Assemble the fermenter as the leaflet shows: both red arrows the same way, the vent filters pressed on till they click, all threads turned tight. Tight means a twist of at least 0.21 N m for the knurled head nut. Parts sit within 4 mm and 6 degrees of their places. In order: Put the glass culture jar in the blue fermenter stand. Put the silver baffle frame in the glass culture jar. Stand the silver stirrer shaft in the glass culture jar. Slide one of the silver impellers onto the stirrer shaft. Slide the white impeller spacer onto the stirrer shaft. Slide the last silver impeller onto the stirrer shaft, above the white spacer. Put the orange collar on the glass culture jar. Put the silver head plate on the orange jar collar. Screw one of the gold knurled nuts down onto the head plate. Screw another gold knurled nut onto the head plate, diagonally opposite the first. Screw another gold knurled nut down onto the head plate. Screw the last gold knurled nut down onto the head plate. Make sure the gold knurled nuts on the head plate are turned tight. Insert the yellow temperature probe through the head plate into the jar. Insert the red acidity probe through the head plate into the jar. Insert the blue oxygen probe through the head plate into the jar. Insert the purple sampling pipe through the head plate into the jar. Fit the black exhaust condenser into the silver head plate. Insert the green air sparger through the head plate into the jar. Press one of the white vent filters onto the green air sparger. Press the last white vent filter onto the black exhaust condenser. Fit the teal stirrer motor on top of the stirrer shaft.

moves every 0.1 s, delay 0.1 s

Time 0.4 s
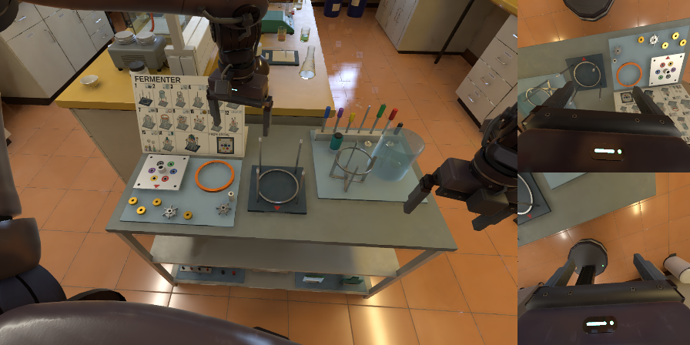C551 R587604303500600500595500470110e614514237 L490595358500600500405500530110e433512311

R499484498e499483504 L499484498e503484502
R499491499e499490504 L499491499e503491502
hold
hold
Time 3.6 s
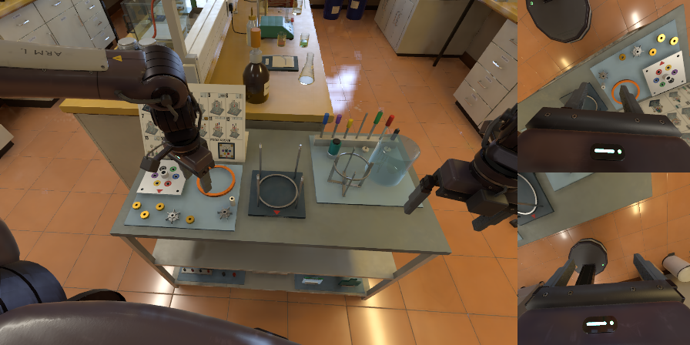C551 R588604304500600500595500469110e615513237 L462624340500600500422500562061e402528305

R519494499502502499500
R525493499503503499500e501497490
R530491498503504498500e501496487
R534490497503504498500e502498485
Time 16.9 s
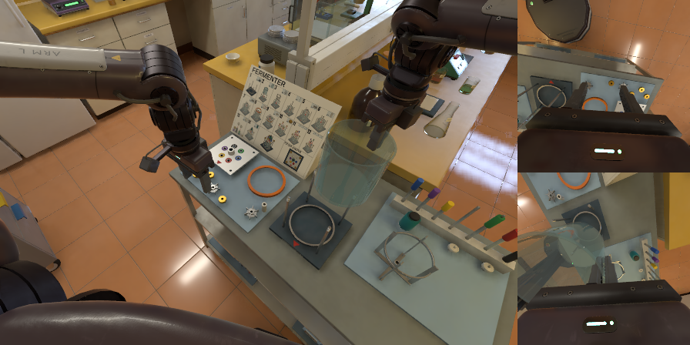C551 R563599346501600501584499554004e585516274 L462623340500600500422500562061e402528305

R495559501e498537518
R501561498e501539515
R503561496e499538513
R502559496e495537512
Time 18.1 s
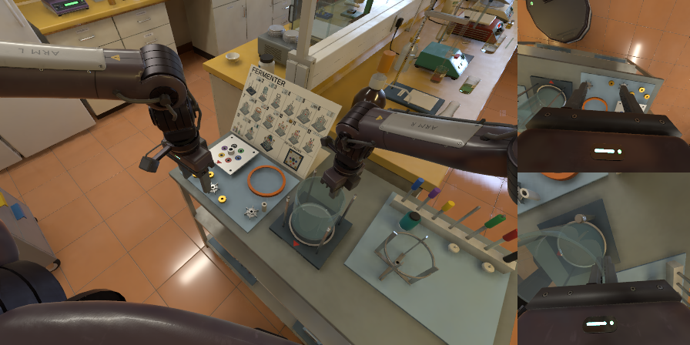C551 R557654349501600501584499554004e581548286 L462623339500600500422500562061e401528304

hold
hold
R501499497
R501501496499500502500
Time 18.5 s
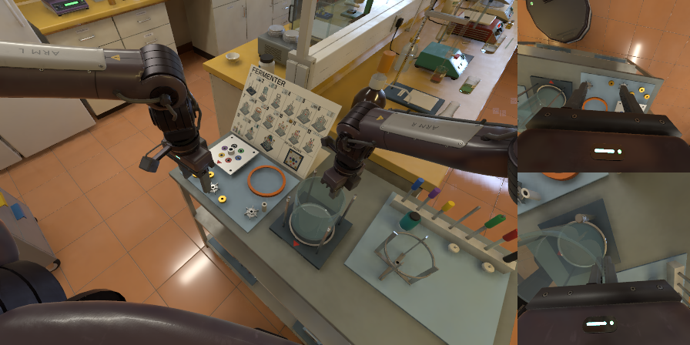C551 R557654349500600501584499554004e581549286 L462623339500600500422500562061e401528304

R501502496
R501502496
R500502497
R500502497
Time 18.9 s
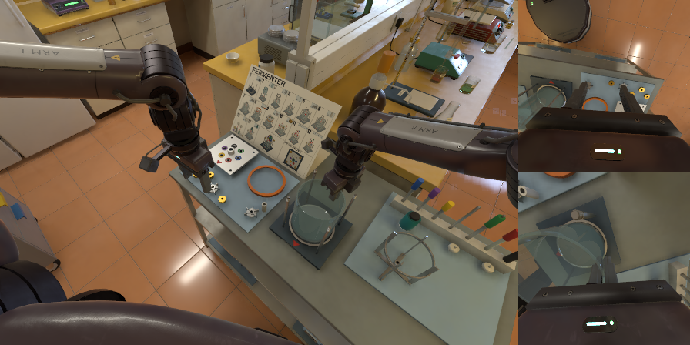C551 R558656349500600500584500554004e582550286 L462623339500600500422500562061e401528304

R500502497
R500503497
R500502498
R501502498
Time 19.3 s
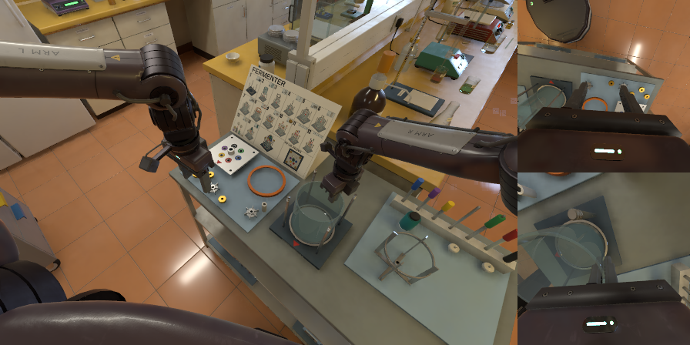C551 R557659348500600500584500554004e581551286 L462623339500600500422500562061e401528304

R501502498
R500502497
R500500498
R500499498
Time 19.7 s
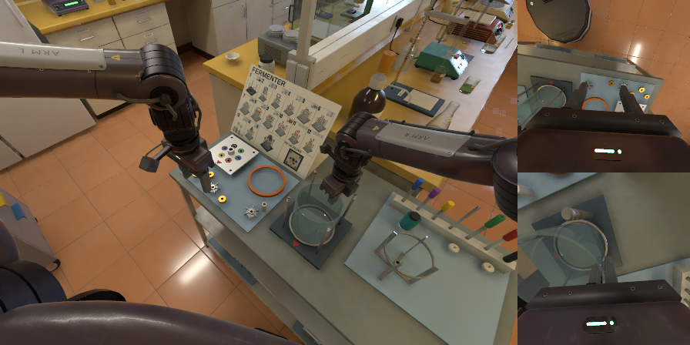C551 R558661348499600500584500555004e581553286 L462623339500600500422500562061e401528304

hold
hold
R501497498
hold
hold
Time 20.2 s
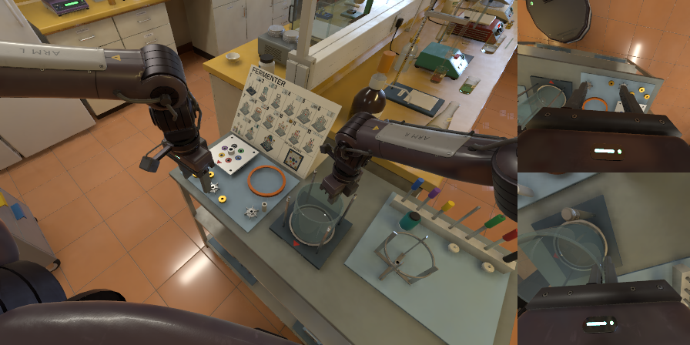C551 R558661349500600500584500555004e581553286 L462623340500600500422500562061e401528305

R500497498
R500499498500500500514
hold
hold
hold
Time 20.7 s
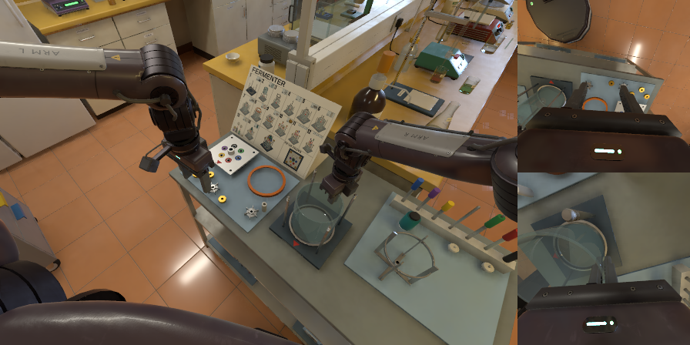C551 R558661349500600500584500555004e580553287 L462623340500600500422500562061e401528305

hold
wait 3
R502500498
R502500497
R502499497
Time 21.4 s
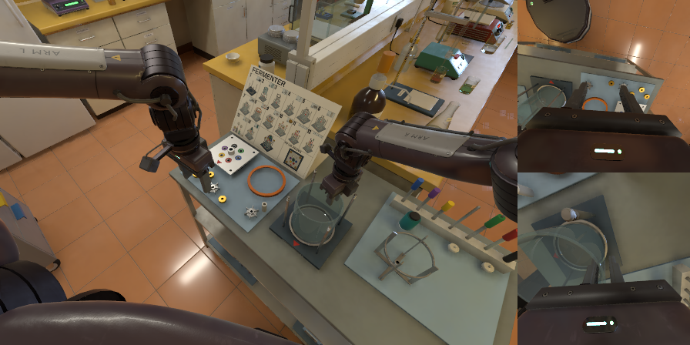C551 R558661349500600500584500555018e581553287 L462623340500600500422500562061e402528305

hold
hold
R501498499
R500491498
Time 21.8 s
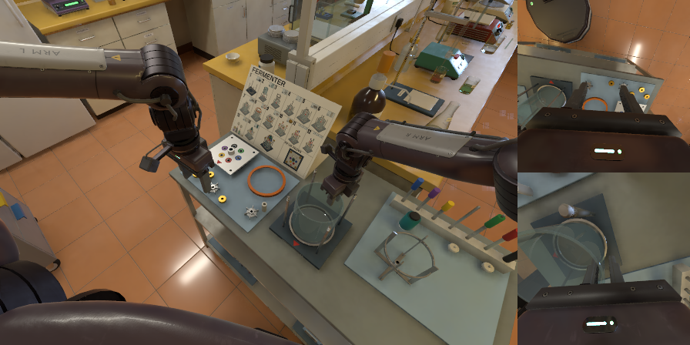C551 R558661348500600500584500555018e581553286 L462623340500600500422500562061e401528305

R500482497
R501475497
R500471498
R500469498
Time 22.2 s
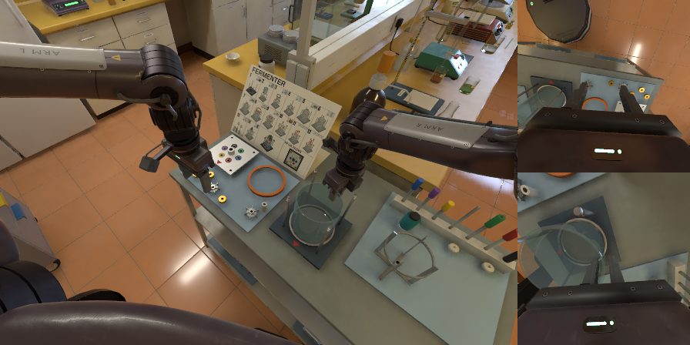C551 R558652348500600500584500555018e583549285 L462623340500600500422500562061e401528305

R501468498
R505466495e504479495
R511466489500500500503
R525478477500499500500
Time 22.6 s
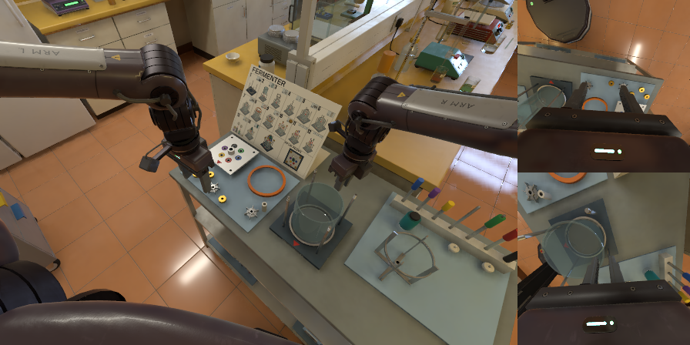C551 R559640348500600500584500555018e586540283 L462623340500600500422500562061e402528305

R539494465499498500505
R545502459499498500500
R545503459500498500506e536493468
R543504460500498500500e535498465
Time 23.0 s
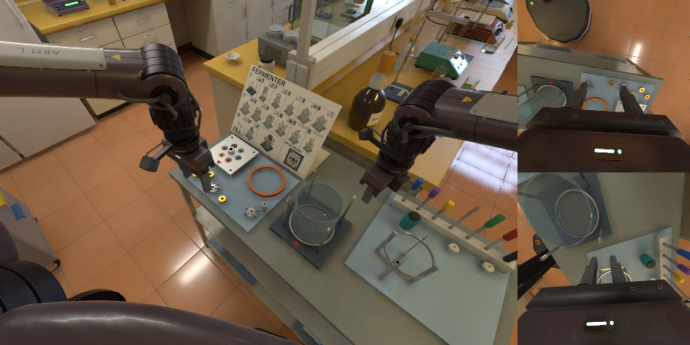C551 R576635332500600500582500557025e602535272 L462623340500600500422500562061e401528305

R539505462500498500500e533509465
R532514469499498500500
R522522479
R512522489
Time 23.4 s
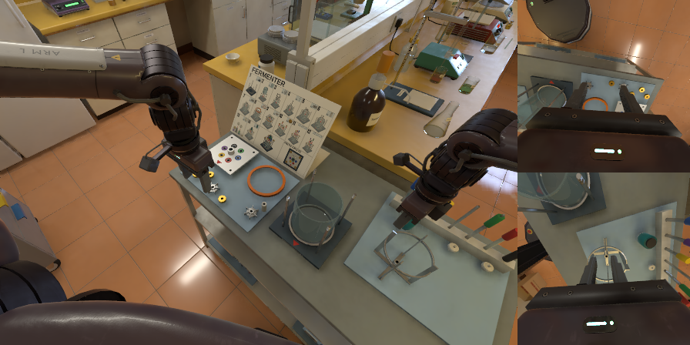C551 R591640318500600500581500559025e616537257 L462623340500600500422500562061e401528305

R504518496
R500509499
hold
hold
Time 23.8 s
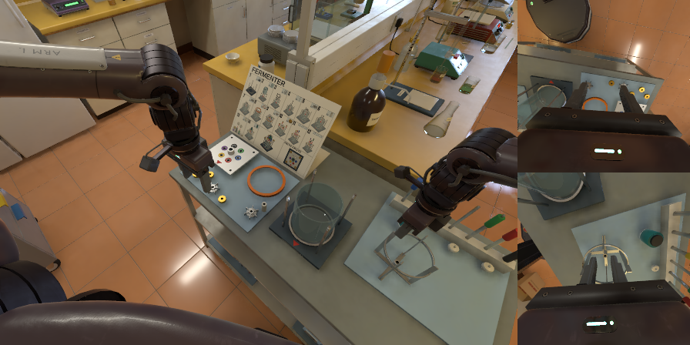C551 R593646316500600499581500559025e617540255 L462623340500600500422500562061e401528305

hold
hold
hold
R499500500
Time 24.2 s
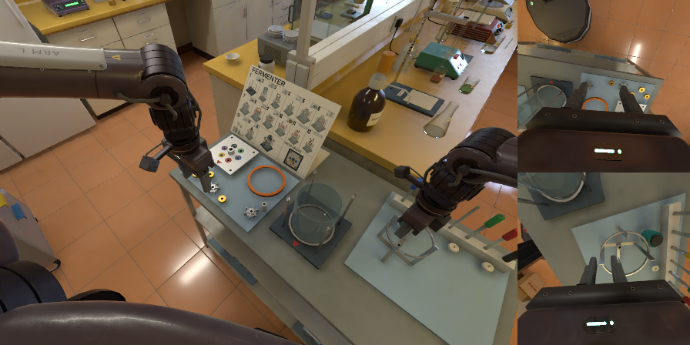C551 R593646316500600500581500559025e617540255 L462623340500600500422500562061e401528305

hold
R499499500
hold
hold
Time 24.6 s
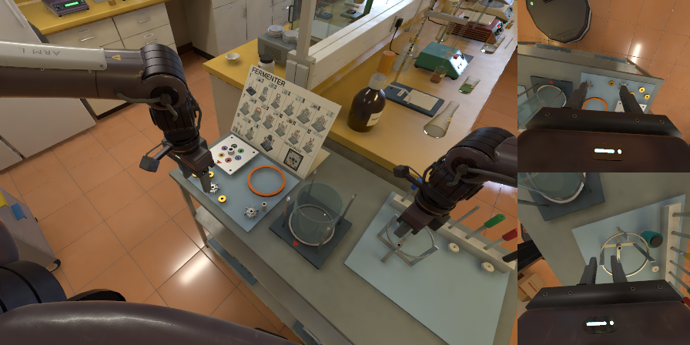C551 R593646317500600500581500559025e617540256 L462623340500600500422500562061e401528305

hold
R504496507
R509493516
R512491524e491504514
R513492527e490508516
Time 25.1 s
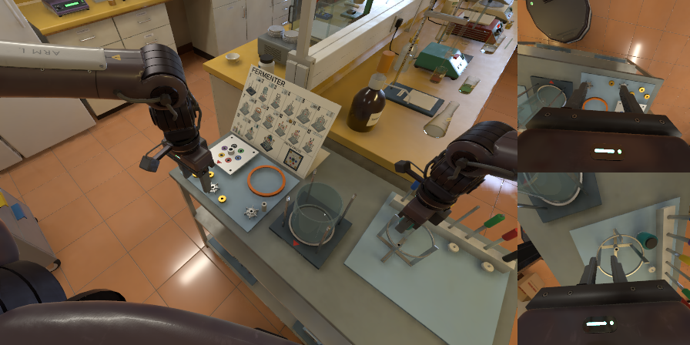C551 R595645320500600500581500559025e616540258 L462623340500600500422500562061e401528305

R510501519e490508515
R505510508
R502508502501500499500
hold
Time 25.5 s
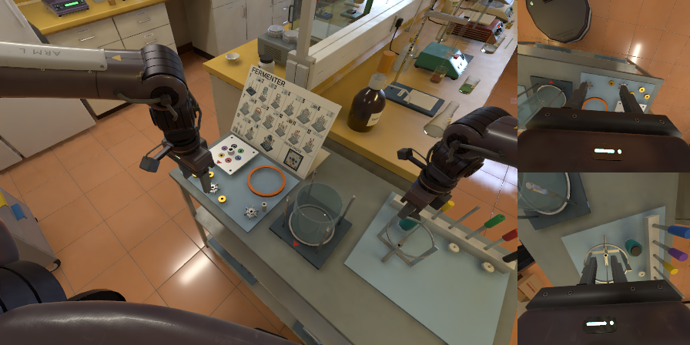C551 R599645329500600499581501559025e612543263 L462623340500600500422500562061e401528305

hold
hold
R500507499
R499515498500499501500
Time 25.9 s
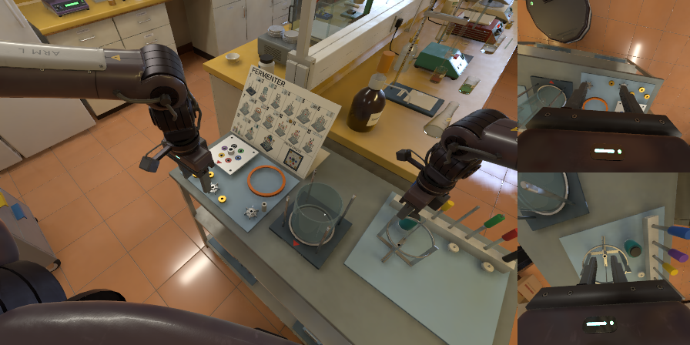C551 R599646329500600500581500559025e612544263 L462623340500600500422500562061e401528305

R499519498
R500519499
R500516499
R500511498
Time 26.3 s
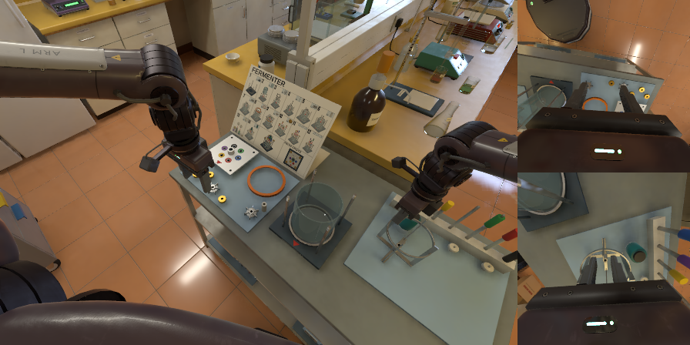C551 R599653329499600500580501560025e612548264 L462623340500600500422500562061e401528305

R500505498
hold
R500500499
R500500499501500500475
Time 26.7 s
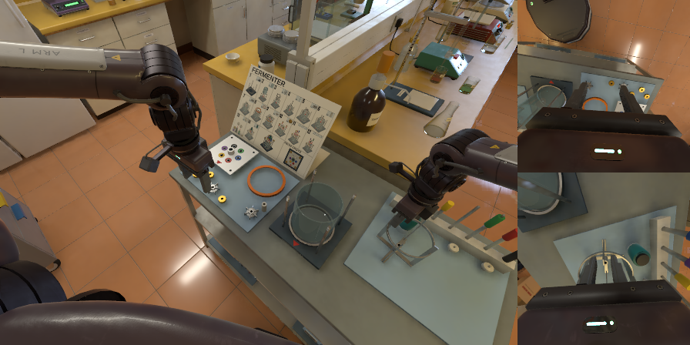C551 R599657329499600500580500560025e611550265 L462623340500600500422500562061e401528305

R500499499
hold
hold
hold
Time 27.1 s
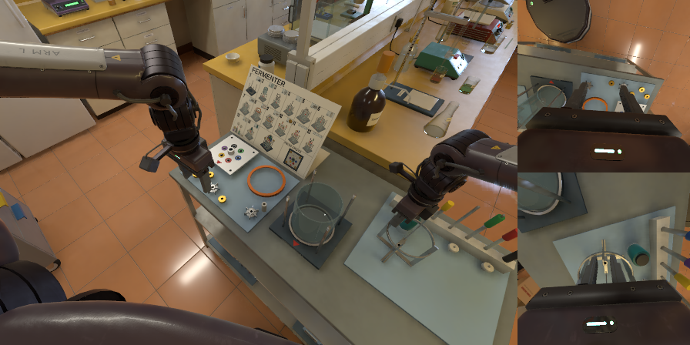C551 R599657329500600501580500560015e612550265 L462623340500600500422500562061e401528305

hold
hold
hold
R500489499
R500476499
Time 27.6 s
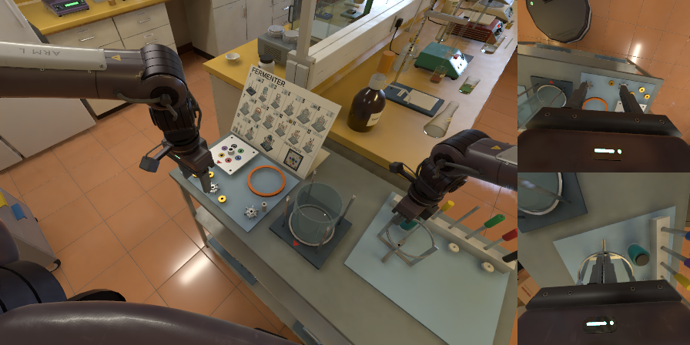C551 R599657329499600501580500560002e612550264 L462623340500600500422500562061e401528305

R500461499e500478497
R499450498
R499440498
R496436499
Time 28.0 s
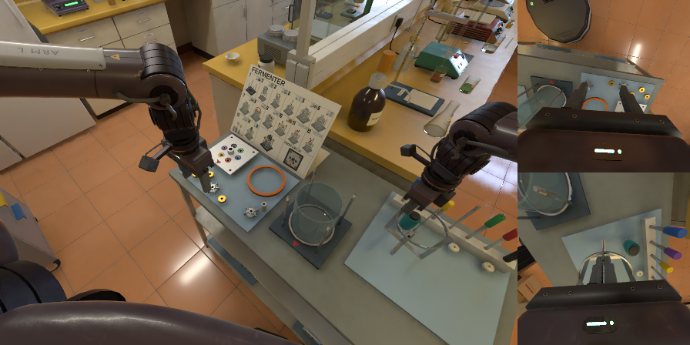C551 R599638329499600501580500560002e613541261 L462623340500600500422500562061e401528305

R488438502499499499500
R477443506499498499500e482467508
R461455511500497500500e473465515
R448468514500496500500e467472521
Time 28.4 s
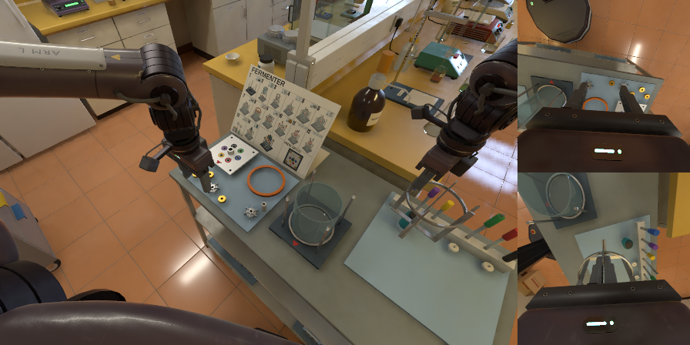C551 R592613331500600501579500561002e610528260 L462623340500600500422500562061e401528305

R442482514500495499500e465485526
R440490516500495499500e464495529
R439495516500495500500e459497529
R439495516500495500500e453493526
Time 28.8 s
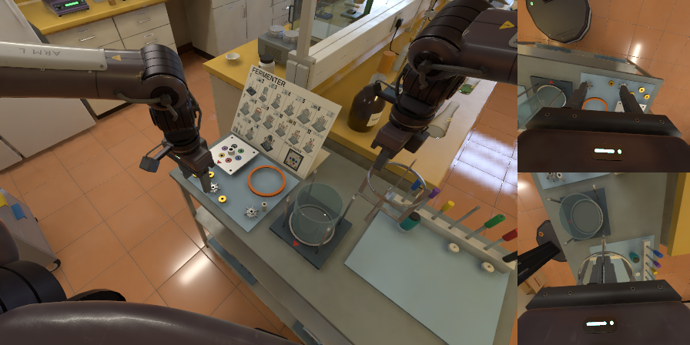C551 R566607339500600501574500567002e597520269 L462623340500600500422500562061e402528305

R440494516500495500500e451496524
R443496515500495500500e452503522
R455505510500496500500e461509518
R471513506e473512513
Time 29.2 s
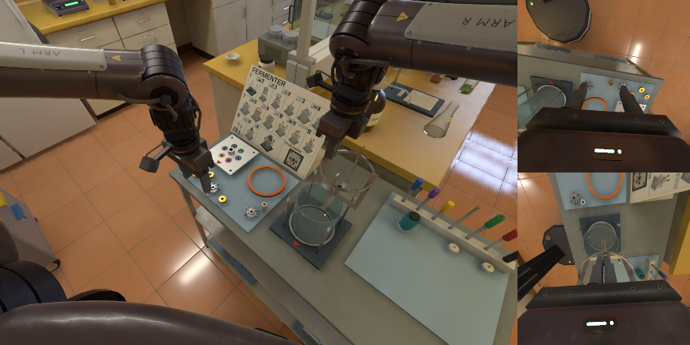C551 R540606347499600500569500572002e578519279 L462623340500600500422500562061e402528305

R489517502500499500500e486512509
R499517499
R502509498
hold
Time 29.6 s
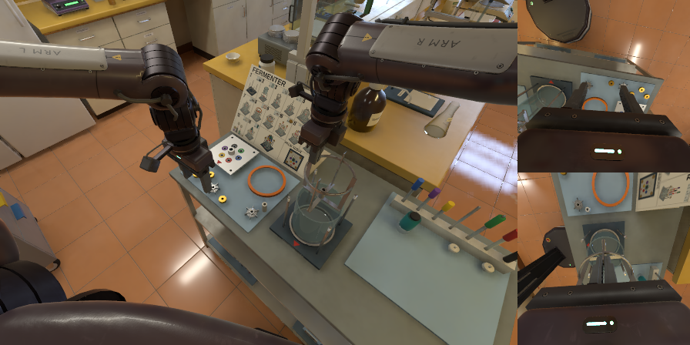C551 R535613348499600500568500573002e572523283 L462623339500600500422500562061e402528305

hold
R500498497
hold
R502500498
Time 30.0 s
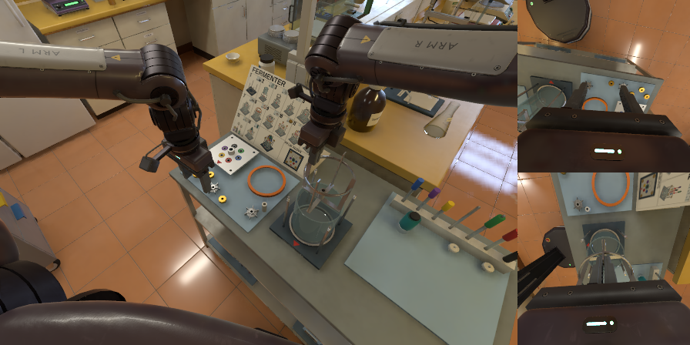C551 R535613348499600501568500573002e572524283 L462623340500600500422500562061e402528305

R502502498
R501504498500501499500
R501504497
R501503497
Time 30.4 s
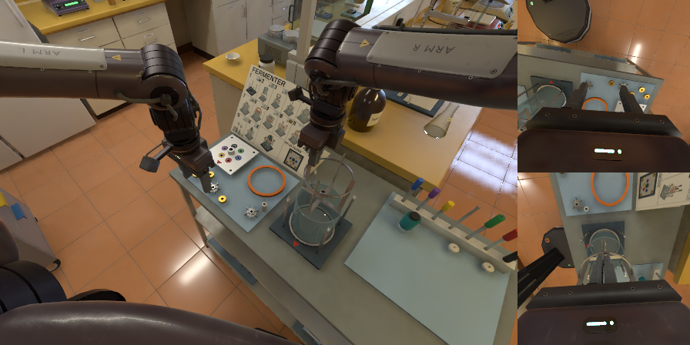C551 R535615348500600501569500573002e571525284 L462623340500600500422500562061e402528305

R501502498
R501503498
R501503498
R501503497
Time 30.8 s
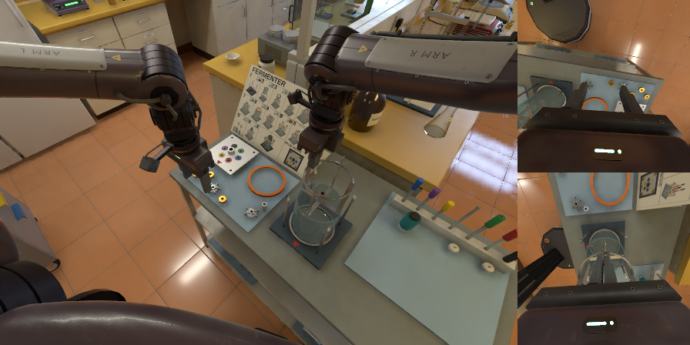C551 R535617348500600501569500573002e572526284 L462623340500600500422500562061e402528305

R501503497
R501503498
R501502498
hold
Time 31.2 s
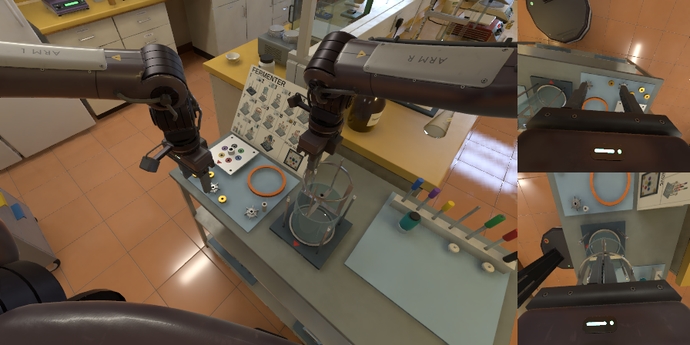C551 R535619348500600501569500573002e572527285 L462623340500600500422500562061e402528305

R501499497
R501499498
hold
R501500498
R501506497
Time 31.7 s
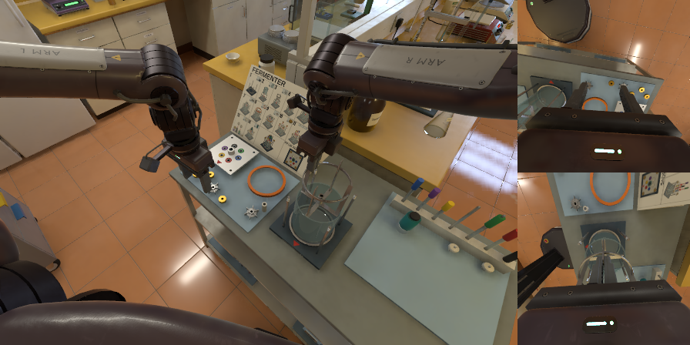C551 R535620348500600501569500573002e572527285 L462623340500600500422500562061e402528305

R501514498
R501521498
R501524498
R501524498
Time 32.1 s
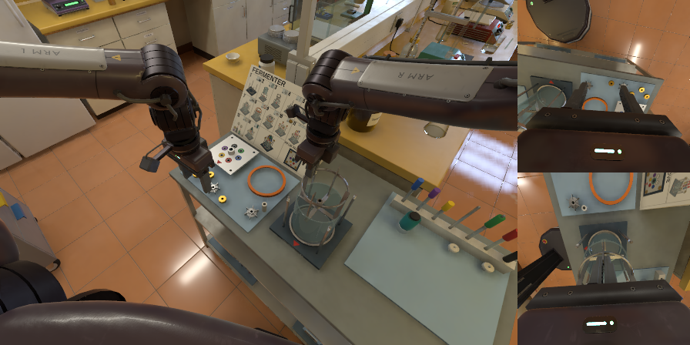C551 R535626348500600501569500573002e572531286 L462623340500600500422500562061e402528305

R501524498
R501524497e492515505
R501524497e491515505
R501523498e491517505
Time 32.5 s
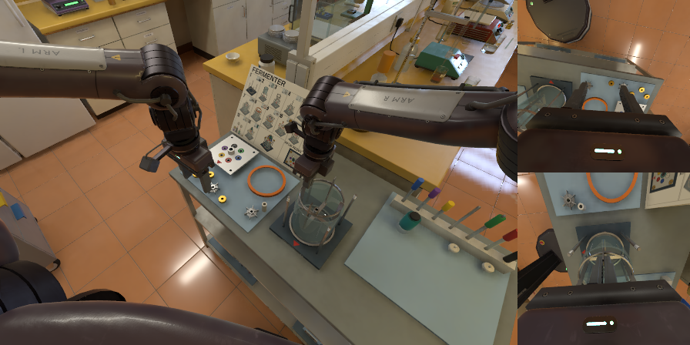C551 R535640348500600501569500573002e571538288 L462623339500600500422500562061e402528305

R501523498e493517504
R501521498e493516503
R501517499e491515503
R501512498499500499500e493511504
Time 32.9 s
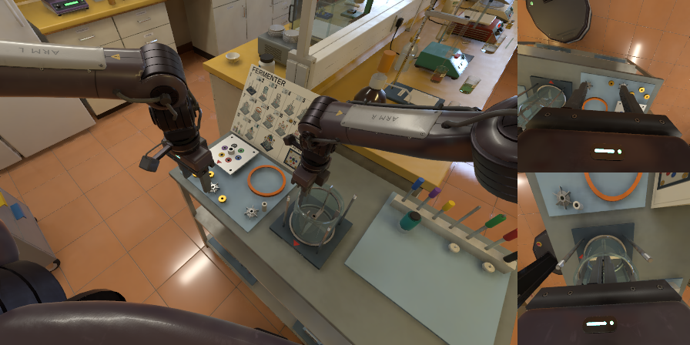C551 R535650348500600501569500573002e570544289 L462623339500600500422500562061e402528305

R501509498500500500510e493506502
R501505497500500500508e495505501
hold
hold
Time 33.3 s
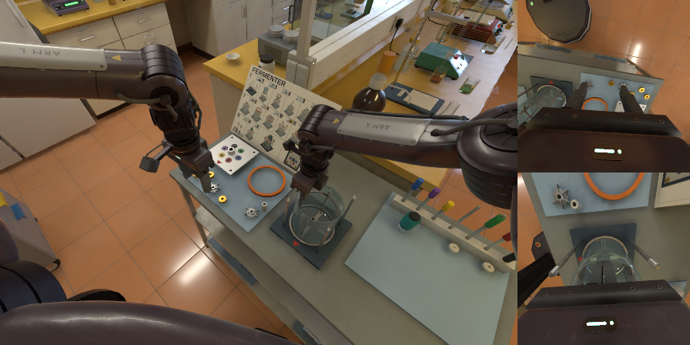C551 R535654348499600501569500573005e569547290 L462623340500600500422500562061e402528305

hold
hold
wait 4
R501499497
hold
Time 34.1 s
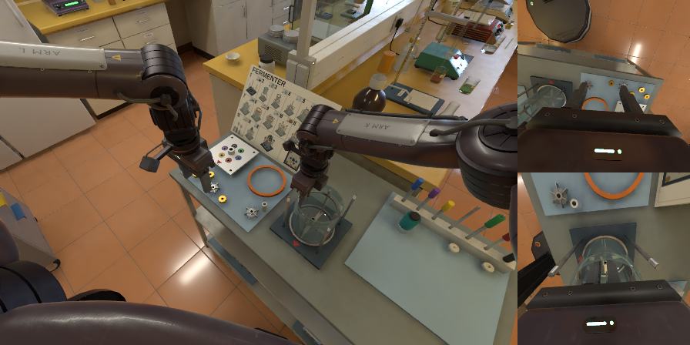C551 R535654348500600500569500573010e568547290 L462623340500600500422500562061e402528305

hold
hold
R501489498
R501477498
R501470499
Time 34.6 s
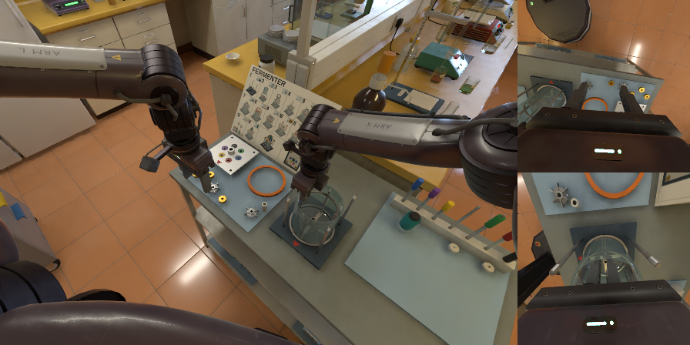C551 R535653348500600500569500573010e569546290 L462623340500600500422500562061e402528305

R503467498
R514466497501503501500
R529470494502505502504
R546482493503508503500e540487483
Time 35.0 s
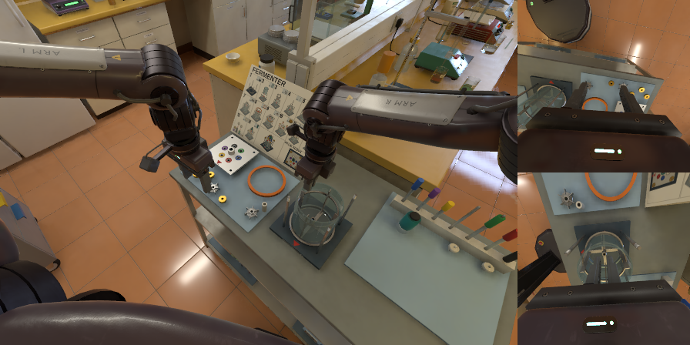C551 R536640348500600501569499572010e574538287 L462623340500600500422500562061e402528305

R558494492504511504506e548493477
R563499491505512505500e549498473
R563499491505512505508
R561498491506511504500
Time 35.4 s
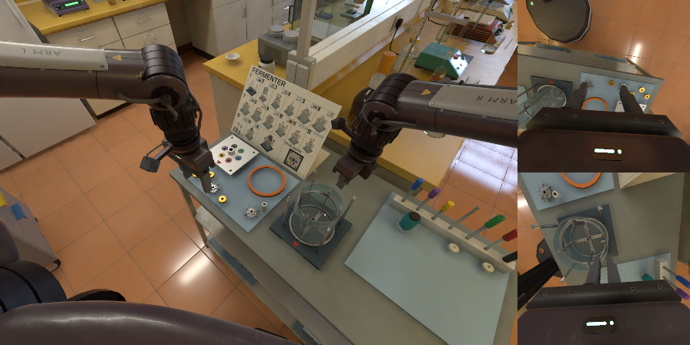C551 R561634345494599508580499560016e595533276 L462623340500600500422500562061e402528305

R561498491506511503500
R562499492506512503500e533513468
R563499492506512503504
R564499492506512503500
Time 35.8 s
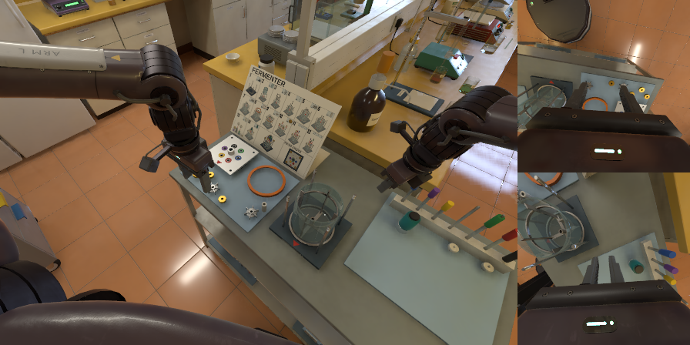C551 R588633342491598519589499545018e613537261 L462623340500600500422500562061e401528305

R563498492506511503500
R562499492506511502500
R562499492506512501504
R562498493507512501500
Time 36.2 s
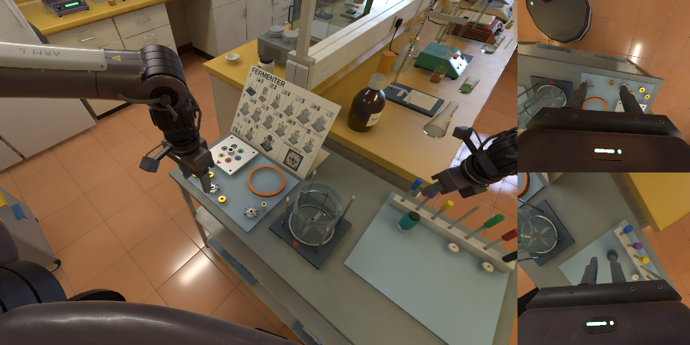C551 R613633338491596528595500530022e622541246 L462623340500600500422500562061e401528305

R561497493507511501500
R555500493506510501500
R546503494505509500500
R528508496503506500500
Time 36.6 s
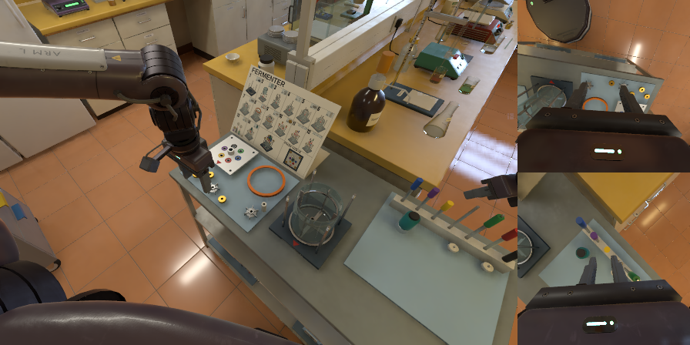C551 R641633335495592538599500513026e626545238 L462623340500600500422500562061e401528305

R511512498
R501509499
R499502499501500499500
hold
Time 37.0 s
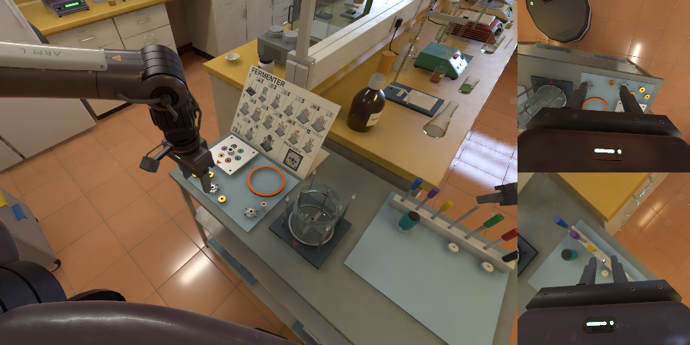C551 R652638334497591542600500506026e626548238 L462623340500600500422500562061e401528305

hold
hold
hold
R498499500
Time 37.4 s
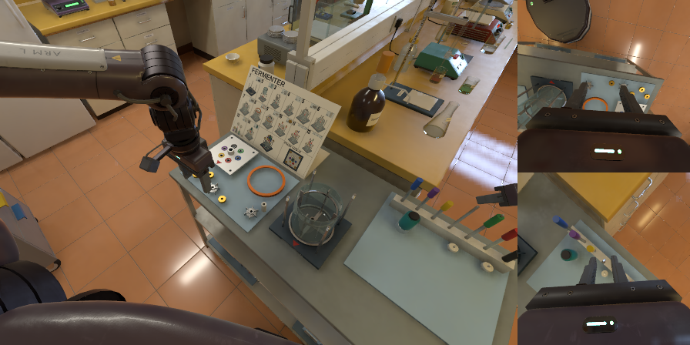C551 R652638334498590543600500506026e626548238 L462623340500600500422500562061e401528305

R497499500
R497499500
hold
hold
